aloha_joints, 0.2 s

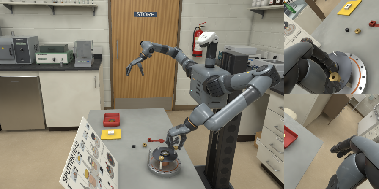R joints 72 101 -50 111 -88 71 -147, 521 -272 290, 0 -1 -100, 100 0 0, 96, tips 17 -13 122, 29 106 123, 6 107 125, -18 107 121. L joints 65 137 -102 117 -34 30 118, 379 470 112, 0 0 -100, -95 31 0, 15, tips 17 -28 124, 25 -62 125, 6 -57 125, -14 -43 56. Torso joints 557. Base. Camera 636 1342 681, -10 -94 -33, -99 10 2
[1.140, 2.396, -1.787, 2.049, -0.597, 0.529, 2.051, 0.16, 0.017, -0.028, 0.124, 0.025, -0.062, 0.125, 0.006, -0.057, 0.125, -0.014, -0.043, 0.056, 1.260, 1.758, -0.877, 1.929, -1.543, 1.243, -2.567, 1.00, 0.017, -0.013, 0.122, 0.029, 0.106, 0.123, 0.006, 0.107, 0.125, -0.018, 0.107, 0.121, 0.557, 0.000, 0.000, 0.000]

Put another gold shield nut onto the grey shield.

[1.143, 2.385, -1.807, 2.050, -0.594, 0.512, 2.029, 0.00, 0.019, -0.046, 0.119, 0.024, -0.053, 0.122, 0.006, -0.049, 0.121, -0.013, -0.043, 0.056, 1.259, 1.761, -0.877, 1.930, -1.541, 1.241, -2.568, 1.00, 0.017, -0.013, 0.122, 0.029, 0.106, 0.124, 0.006, 0.107, 0.125, -0.018, 0.107, 0.121, 0.557, 0.000, 0.000, 0.000]
